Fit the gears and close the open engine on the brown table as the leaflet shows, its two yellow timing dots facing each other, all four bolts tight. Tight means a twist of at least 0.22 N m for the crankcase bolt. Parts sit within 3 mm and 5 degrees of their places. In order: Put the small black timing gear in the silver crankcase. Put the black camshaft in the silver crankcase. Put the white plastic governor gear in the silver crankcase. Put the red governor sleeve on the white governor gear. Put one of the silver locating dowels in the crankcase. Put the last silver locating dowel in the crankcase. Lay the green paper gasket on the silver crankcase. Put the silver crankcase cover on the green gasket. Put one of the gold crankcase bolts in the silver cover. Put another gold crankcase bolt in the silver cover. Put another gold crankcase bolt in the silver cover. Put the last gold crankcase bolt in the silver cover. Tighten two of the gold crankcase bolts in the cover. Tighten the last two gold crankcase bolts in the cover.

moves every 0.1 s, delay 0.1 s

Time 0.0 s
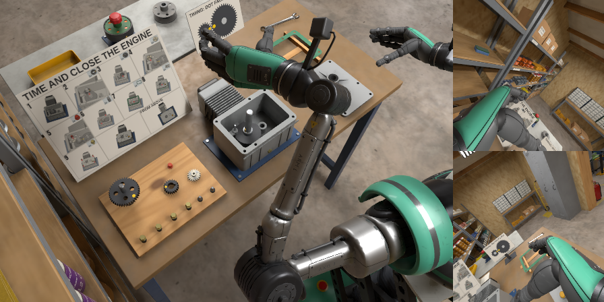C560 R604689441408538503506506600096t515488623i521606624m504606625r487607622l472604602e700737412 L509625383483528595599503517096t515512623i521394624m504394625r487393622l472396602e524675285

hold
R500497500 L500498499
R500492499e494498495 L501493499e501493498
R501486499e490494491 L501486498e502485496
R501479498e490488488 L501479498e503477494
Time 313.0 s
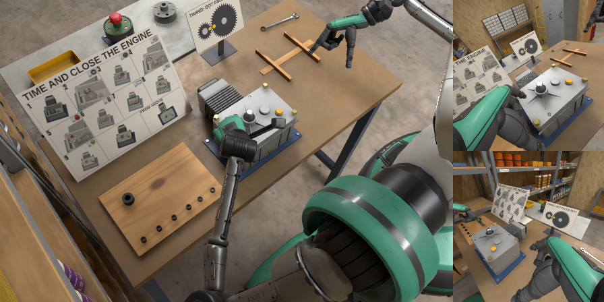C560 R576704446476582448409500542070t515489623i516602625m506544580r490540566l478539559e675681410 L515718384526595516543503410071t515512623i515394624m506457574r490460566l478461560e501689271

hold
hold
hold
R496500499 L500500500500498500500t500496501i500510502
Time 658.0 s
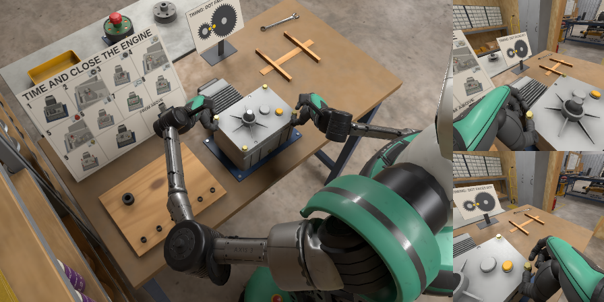C560 R552729415446582518532500595011t518528607i518566608m507544574r490540566l479539560e654708383 L496730409555583512522499403012t518472606i517434608m506456574r490460566l478461559e492680298

R501499503500467501500 L503500498501465499500
R500499503500466500500 L503499498500465499500
R500500502499466500500 L502499499500464500500
R499499503499465500500 L501499500500463500500
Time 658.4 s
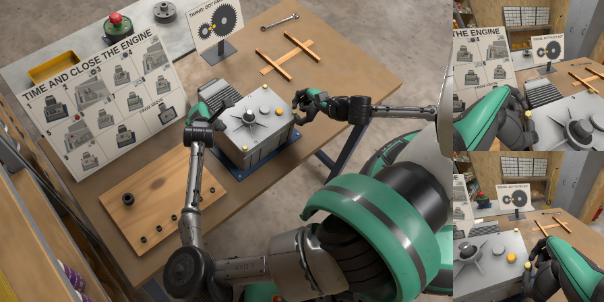C560 R552729414444582489480499598011t518528607i518566608m507544574r490540566l479539560e671693399 L497730409541582539569500428012t518472606i517434608m506456574r490460566l478461559e495685286

R499499503499465501500 L500500500500462500500
R499498503499466501500 L500500500500462500500
R499498503499466501500 L501501499500463501500
R499498503499467500500 L501501499500463501500
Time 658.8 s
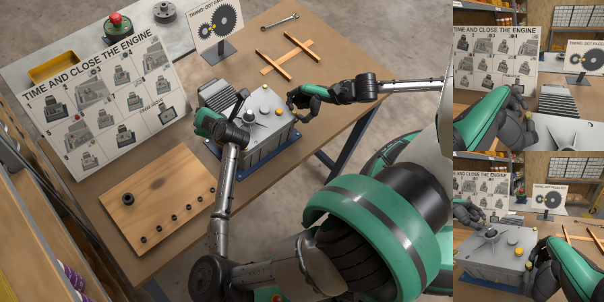C560 R552729414454582467442500581011t518528607i518566608m507544574r490540566l479539560e674682409 L497729409521582554594500465012t518472606i517434608m506456574r490460566l478461559e504695289

R498498504500469501500t500502500i500498500 L501502498499465500500t500498500i500502500
R498498503500479501500t500505500i500495500 L501502499499476500500t500495500i501505500
L501502499
R500499500i501495500 L500501499499497500500i501505500
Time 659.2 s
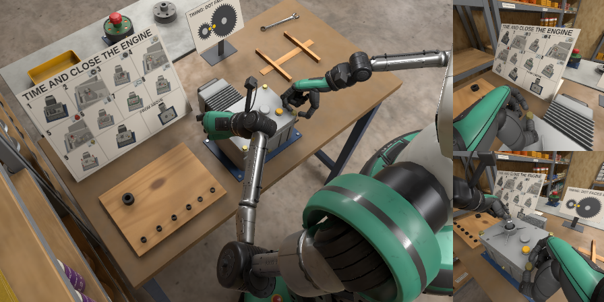C560 R552729414470582451414500552008t518530607i518564608m507544574r490540566l479539560e670673418 L496730409495581558600500508009t518470606i518436608m506456574r490460566l478461559e516703298

Ri501495500 Li500505500
Rt500501500i500499500 Lt500499500i500505500
R500500500t500502500i500501500 Lt500498500i500502500
Rt500503500 Lt500497500i500499500
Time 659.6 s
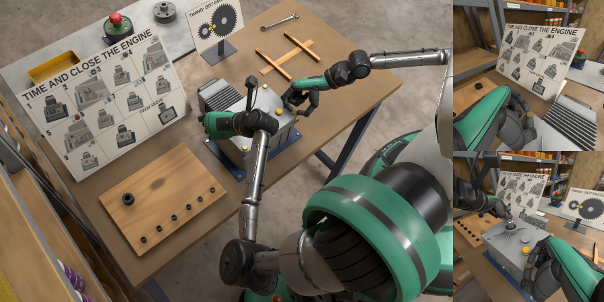C560 R552729414471582451414500550003t518534607i518560608m507544574r490540566l479539560e670672419 L496730408494582557599500510003t518467607i518442608m506456574r490460566l478461559e517703299

Rt500499499i500499499 Lt500496497i501506497m500500499r500500499
Rt500502498i500495498m500500499r500500499l500500499 Lt502489493i503513492m500500497r500500497l501500498
R500500500500501500500m500500498r500500498l500500498 L500501500500502500500t502484489i504519487e495498499
R501501499500510500500t501503499i501495498m500500497r500500497 L499500501500512500500t503484491m500500497r500500497l501499497
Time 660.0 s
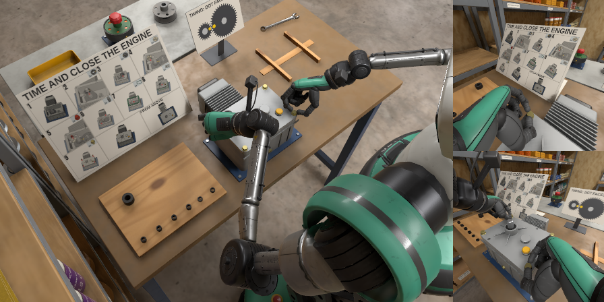C560 R552729414471582451414500550002t517535606i518560608m507544573r490540566l478539559e670672419 L496730408494582557599500510000t517464605i523441608m506456572r490460564l479461558e517703299

R502501498500521500500t501504498i501494497m500500497r500500497l501500497e510513486 L498499502500524500500t503486493i499518488m500500497r500500497
R502501497500530500500t500505497m500500497r500500497 L498500502499532500500t504488494i502516490m500500497r500500497l501500498
R502502497500533500500t500506497i501493497m500500497l500501498 L498501502499535500500t504485492i503517489m500500497r500500497l500500498
R502502497500535500500r500501498 L499501502500536500500t504483491i504519488m500500497l500500498e469473481
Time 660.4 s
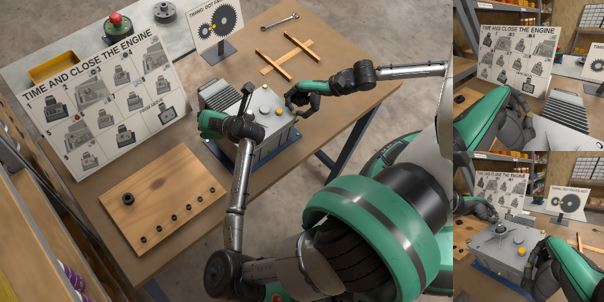C560 R552729414458582462433500574002t518535605i518560608m507544570r490540562l479539556e673677414 L496730409513582555597500477001t516465606i518442608m506456568r490460561l479460555e509699292

R501502498500535500500i502491496l500501499 L500502502500537499500m500500497r500499497l500500498
R501502498500535500500t501507497 L500502503500537499500m500500497l500499498
R501502498500535500500i502490495 L501502503500537499500m500500497l500499498
R501502498500535500500t501508496 L501502503500536500500m500499498r499499499
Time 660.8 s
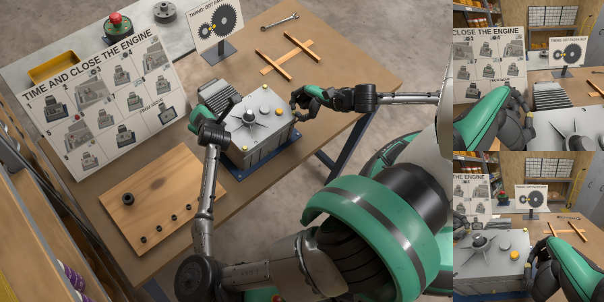C560 R552729415444582489480499598002t518535606i519559608m507544568r490541560l479540555e670695397 L496729409541582540569500428001t516465605i518442608m506456564r490459557l479459552e494684287

R500502498500534500500t500509495i501490494m500500499 L501502503499535500500
R500502497500533500500t500510495r500500499l500500499 L501502503499534500500
R499501497500534500500e457526469 L501502503500535500500r500499499l500499499
R499501498500535500500t500511494i502489494m500500499 L502502503500537500500
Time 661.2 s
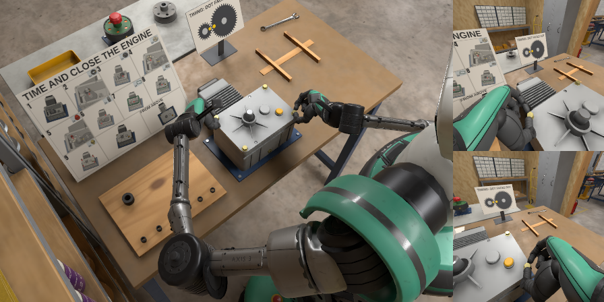C560 R552729415444582512521500598001t518535606i518559607m507544567r490541560l478540554e660705386 L496729409554582519534500406002t517466606i518442608m506455563r490459557l478459551e490678293

R499501498500535500500 L502502503500537500500
R498502498500534499500t501513493i503488493r499501499 L503502503500537500500
R498502499500534499500m500500499l500500499e450506480 L503503502500537500500i504517488r500499500
R498501500500526500500t500506497i500494497r500500499 L503502501500528500500t502491496i502509495
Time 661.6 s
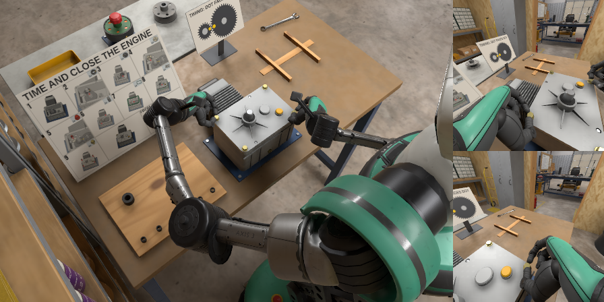C560 R553729415456582537564500577001t518535606i522558608m507544566r490542559l478540554e642712374 L496729409556582492484501401002t517466606i518442608m506455563r490458556l478458551e493678311

R499500501500514500500t500499501i495500500m500500501r501499501l500500501 L503502500499515500500t500501500i500501500r500501500
R500501501t501498501i496501500m500500501l500500501 Li500499500r500501500
Rt501498501i499502500 Lt500502500i500498500
Rt500497501i499503500 Lt500503501i500497500
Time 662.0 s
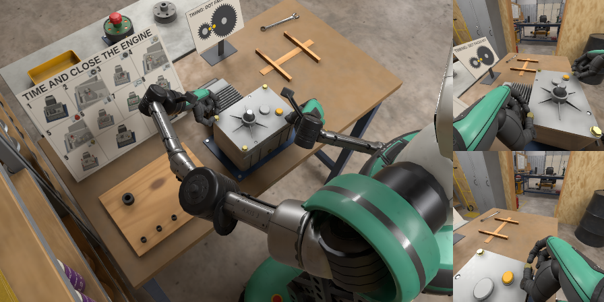C560 R553729415463582544577500564003t518534606i519559608m507544567r491541560l478540554e632713370 L496729409554582481466501406003t517466606i518442608m506455563r490458556l478458551e498674325

Rt500496501i498504500 Lt500504502i499496500
Rt499495500i498505500m500500503r500500502l500500502 Lt500505500i499493499m500501505r500502502l500501501
Rt499497499i499504500m500500505r500499503l501498503 Lt500502499m500500506r500501506l501502505
Rm500500505 Li499497500m500500506r500501505l500502504
